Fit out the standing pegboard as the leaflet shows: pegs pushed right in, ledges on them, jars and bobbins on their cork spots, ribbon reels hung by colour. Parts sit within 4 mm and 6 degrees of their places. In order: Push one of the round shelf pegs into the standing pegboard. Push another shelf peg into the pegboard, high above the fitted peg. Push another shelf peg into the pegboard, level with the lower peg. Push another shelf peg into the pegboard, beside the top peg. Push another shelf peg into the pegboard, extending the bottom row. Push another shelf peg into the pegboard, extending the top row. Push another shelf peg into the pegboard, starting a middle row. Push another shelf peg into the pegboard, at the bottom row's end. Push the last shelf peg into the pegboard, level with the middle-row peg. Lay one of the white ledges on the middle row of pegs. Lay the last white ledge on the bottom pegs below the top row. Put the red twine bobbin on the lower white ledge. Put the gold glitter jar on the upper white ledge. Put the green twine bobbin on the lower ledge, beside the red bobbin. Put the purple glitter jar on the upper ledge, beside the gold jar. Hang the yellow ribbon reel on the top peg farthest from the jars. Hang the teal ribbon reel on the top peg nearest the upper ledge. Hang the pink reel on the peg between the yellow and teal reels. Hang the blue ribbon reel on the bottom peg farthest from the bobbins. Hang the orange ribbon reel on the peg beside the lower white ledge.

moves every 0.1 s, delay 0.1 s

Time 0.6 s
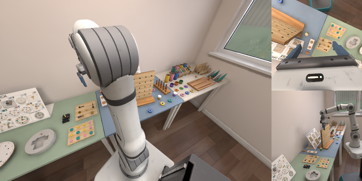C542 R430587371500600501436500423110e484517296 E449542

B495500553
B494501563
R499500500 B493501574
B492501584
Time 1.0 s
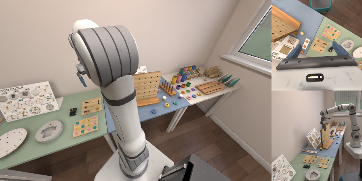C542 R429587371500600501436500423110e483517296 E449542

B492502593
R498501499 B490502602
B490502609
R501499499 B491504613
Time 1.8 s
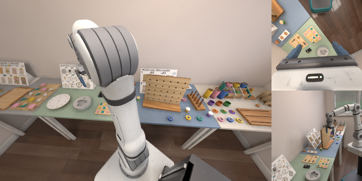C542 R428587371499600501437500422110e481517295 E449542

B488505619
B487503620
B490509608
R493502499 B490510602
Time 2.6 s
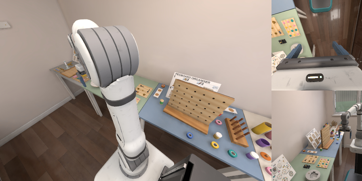C542 R430588371500600501437501422110e486517296 E449542

B491510566
R507498502 B493513554
B494514545
B494513537
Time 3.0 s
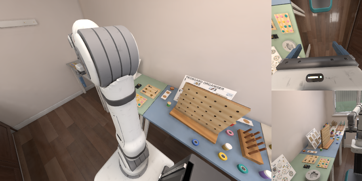C542 R430588371500600501437500422110e485517296 E449542

R506498501500501500500
B496514517
R497501500 B493514511
R503500501 B489514510
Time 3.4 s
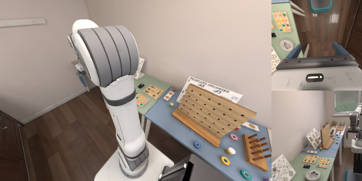C542 R430588371500600501436501423110e484517295 E449542

B485514509
B481513510
B476513513
B472512514
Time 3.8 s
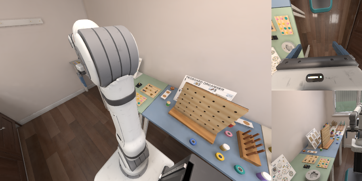C542 R430588371500600500436500423110e483517296 E449542

B468511514
B464511514
B460510514
B457509514
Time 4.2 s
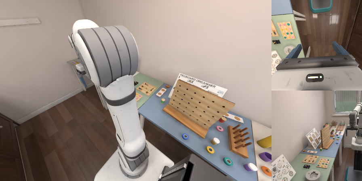C542 R430588371500600500436500423110e484517295 E449542

B453508513
B450507513
B448506513
B446505512
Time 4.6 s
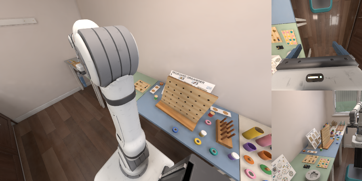C542 R430587371500600501436500423110e483517296 E449542

B444505510
B442504509
B440503508
B440503507
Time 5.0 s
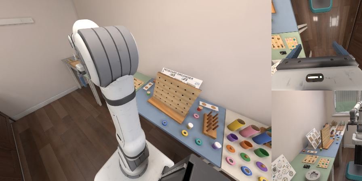C542 R430587371500600501436500423110e483517296 E449542

B440503504
B440502504
B440502504
B440501502
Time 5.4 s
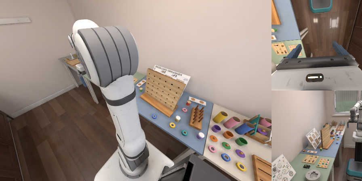C542 R430587371500600501436500423110e483517296 E449542

B441501501
B444501500
B446501500
B447501500
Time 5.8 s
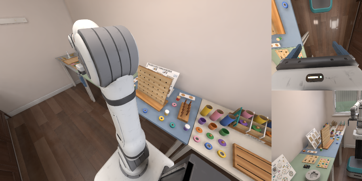C542 R430587371500600501436500423110e483517296 E449542

B450500500
B453500500
B456500498
B459500498
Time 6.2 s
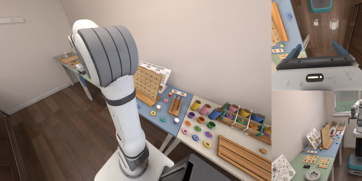C542 R430587371500600501436500423110e483517296 E449542

B463500499
B467500499
B471500499
B476500499
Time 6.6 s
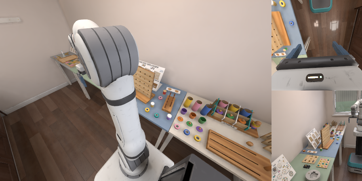C542 R430587371500600501436500423110e483517296 E449542

B480500500
B484500499
B489500499
B494500499
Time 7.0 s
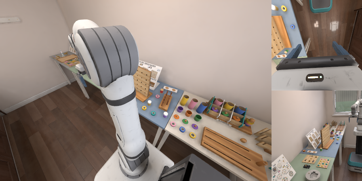C542 R430587371500600501436500423110e483517296 E449542

hold
hold
hold
hold
R508504502500500500460 B500500500
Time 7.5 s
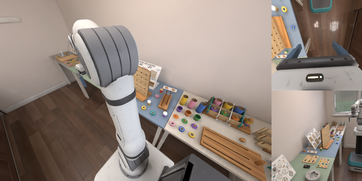C542 R430587371500600501436500423110e483517296 E449542

R518510504500501500460
R532518507500502500460
R544524510501502500460
R551527512501503500460
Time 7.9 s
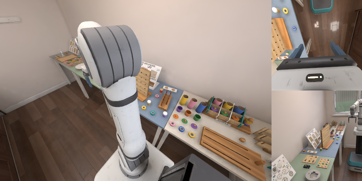C542 R440593374500600501435500424087e487517294 E449542

R554528512501503500460
R555528513501503500460
R555527513500503500500
R556527513500503499500
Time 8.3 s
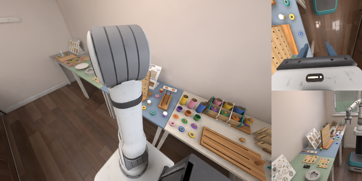C542 R463605379499600502432501427051e490517294 E449542

R556527514501502499500
R556527514501502499500
R556526514500503499500
R557526514500503500500
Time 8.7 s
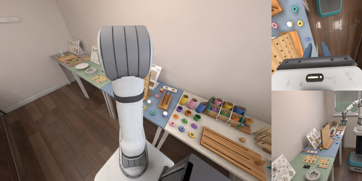C542 R488617385499600502429501430033e493518302 E449542

R557526514501503500500
R557525513501503499500
R556525514500503499500
R556526514500503499500
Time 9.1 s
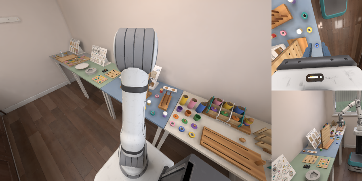C542 R512628390499600502426501433033e500521313 E449542

R557527514500503499500
R557526514500503499500
R556527514500504499500
R555529514500504499500
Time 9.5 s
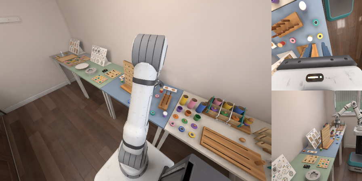C542 R540641396499600501422500437033e512528326 E449542

R554531513500504499500
R551534512500505499500
R546536511499506499500
R533536508499505499500
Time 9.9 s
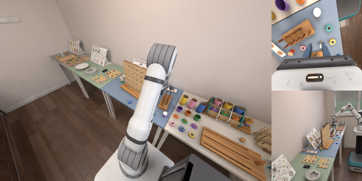C542 R562656401499600500418500443033e525539338 E449542

R520533505500503499500
R509523502500502499500
R503513501
R501506501
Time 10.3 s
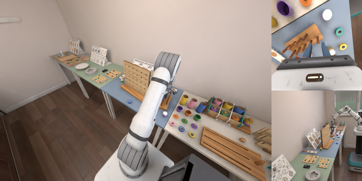C542 R567666402500600500416500446033e531546343 E449542

hold
hold
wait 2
R498501499
R496504499501500500500
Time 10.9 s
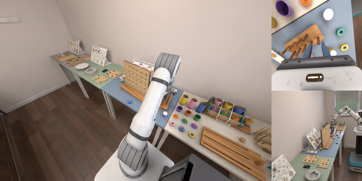C542 R567667402500600500416500446033e531546343 E449542

R495510499
R496515499
R497519499
R499520500
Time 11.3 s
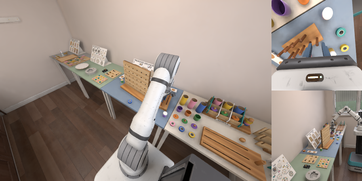C542 R565672402500600501416501446033e531548345 E449542

R500518500
R500514500
R500509500
R500505500
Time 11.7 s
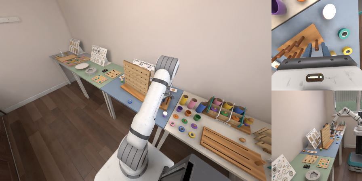C542 R565679402500600500416500446033e533552348 E449542

R500502500
hold
R500500500500500500467
hold
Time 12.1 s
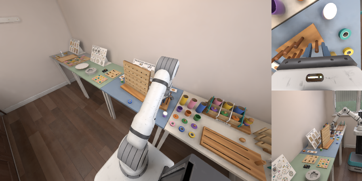C542 R565680402500600501416501446029e533552348 E449542

hold
hold
hold
hold
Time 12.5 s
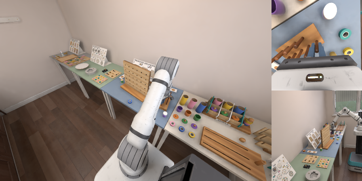C542 R565680402500600501416501446011e533552348 E449542

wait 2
R500496500
R500491500
R500484500
R499479500500500499500
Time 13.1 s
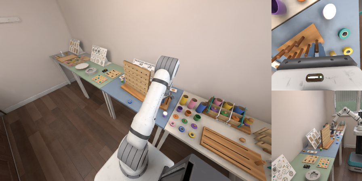C542 R565675402501600501416501446011e532550346 E449542

R496474500500501496500
R491471501501502491500
R481471503502502485500
R471472503502502481500
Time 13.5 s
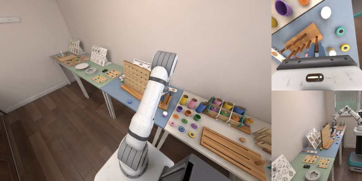C542 R561665402513599502415513448011e523541342 E449542

R463477503504501480500
R458483502506499480500
R456490502508498482500
R456494504509498483500
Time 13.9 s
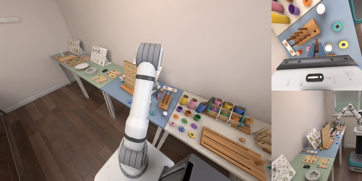C542 R543657404541590510424541450011e506534338 E449542

R457498506511497484500
R458500508513495484500
R460503509514495485500
R463506511516494485500
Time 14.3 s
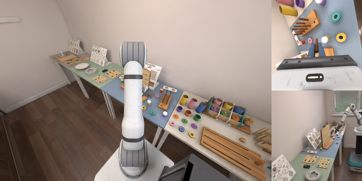C542 R525657407560575528439566456011e491535340 E449542

R467509513518494485500
R470509515520493486500
R475509516521493488500
R480509515521493489500
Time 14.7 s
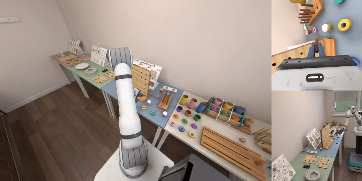C542 R512661413570549552459587473011e478545350 E449542

R486508515522494489500
R489507514523494490500
R493505512522494491500
R498502511521495492500
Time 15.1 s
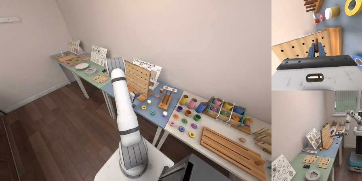C542 R506664419569518570475597500011e470562362 E449542

R503500511517497494500
R507499511511498496500
R508499509506499498500
R507499506
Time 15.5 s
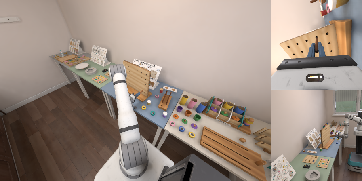C542 R508664423568500574481597517011e471571368 E449542

R504500503
R501500501
hold
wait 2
R501500502
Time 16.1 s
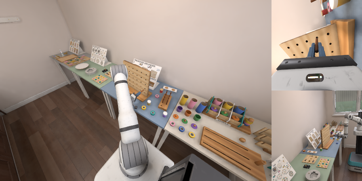C542 R509664424568500574481597518011e472571369 E449542

R502500504
R504501507500501500500
R505501509
R506500509
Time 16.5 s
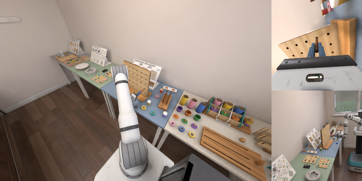C542 R511664427568500573481597518011e474572369 E449542

R507500508
R508500508
R508500509
R509500509
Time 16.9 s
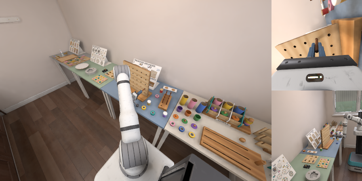C542 R514664431568500573481597518011e477573370 E449542

R509500509501500499500
R507500508
R504501505502500498500
R501501502502500498500
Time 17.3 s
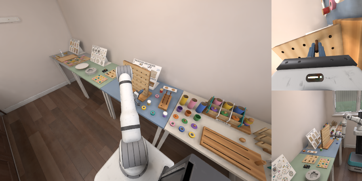C542 R517664434568497573483597519011e480575372 E449542

R501501502502500499500
hold
hold
R501500502500500500517
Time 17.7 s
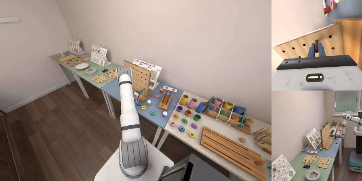C542 R517664434568495573484596521011e479576372 E449542

hold
hold
hold
R499499498
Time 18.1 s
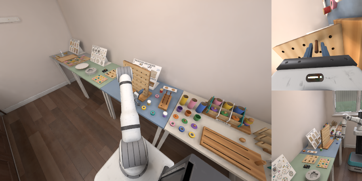C542 R517664434569495573484596521028e480576372 E449542

R497499496
R493499492
R486500484
R482500479499500500504
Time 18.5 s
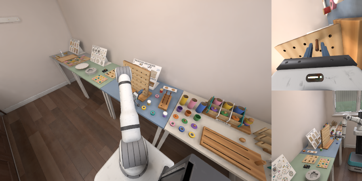C542 R514664430568495573484596521028e476575371 E449542

R482500479495501501500
R486501482491502502500
R492500485485503505500
R499499488480504507500
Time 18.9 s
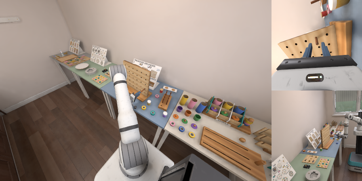C542 R508665422570508571481598508032e470568366 E449542

R505495488477505509500
R510493486476506510500
R516489485477506511500
R523487485478506513500
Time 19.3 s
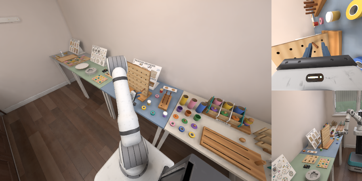C542 R512662417572541557466591477032e476550354 E449542

R531485485479507514500
R538484485480507515500
R544484487482506516500
R549485489484506516500
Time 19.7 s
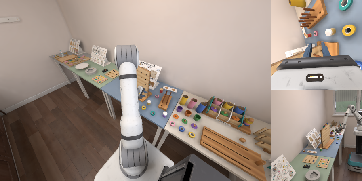C542 R531654410561572531442568456032e492535341 E449542

R550487493487505516500
R549490495488504516500
R549493495490503515500
R549497496491503515500
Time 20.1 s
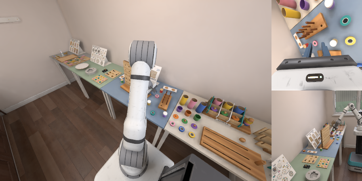C542 R550650408546587517427548451032e507532335 E449542

R550502497491502517500
R550508497491501519500
R547517497493500521500
R541524497494499521500
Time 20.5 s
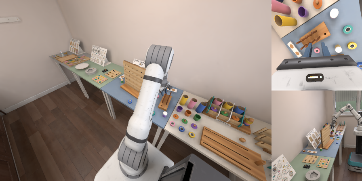C542 R571654406520598505416519449032e524540339 E449542

R529528498496498518500
R517529499497498513500
R507522499
R502513499500500502500
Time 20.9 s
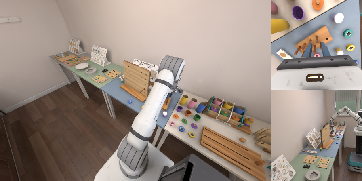C542 R580665405500600500416500446032e537551344 E449542

R499505499
hold
hold
hold
hold
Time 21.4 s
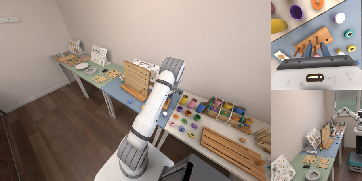C542 R580667405500600500416500446032e538552344 E449542

R500503500500499499500
R500507501
R500513501
R500517501
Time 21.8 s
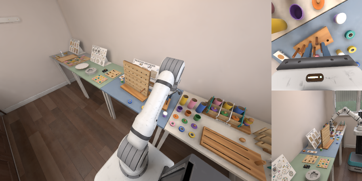C542 R580670405500600500416500446032e538553345 E449542

R499519500500500499500
R499519500
R500516500
R500513500
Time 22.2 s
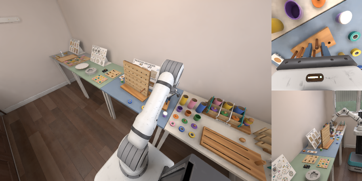C542 R580678405501600500416501446032e540557348 E449542

R500508500
R500505500
hold
hold
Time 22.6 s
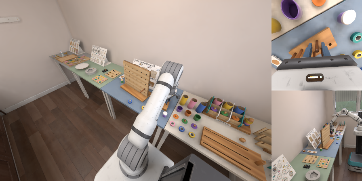C542 R580680405501600500416501446032e540559349 E449542

R500499500500500500468
hold
R500500500
hold
hold
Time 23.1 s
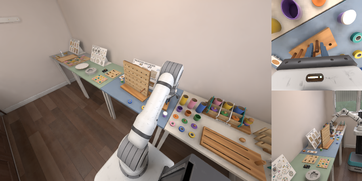C542 R580680405501600500416501446015e540559349 E449542

hold
hold
hold
R500496500
R500491500
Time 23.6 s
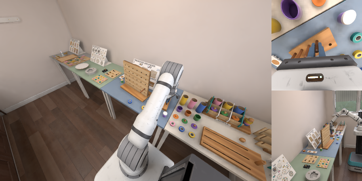C542 R580679405501600500416501446011e540558349 E449542

R500484500
R499477500500500499500
R496469499501501495500
R490463498502502490500
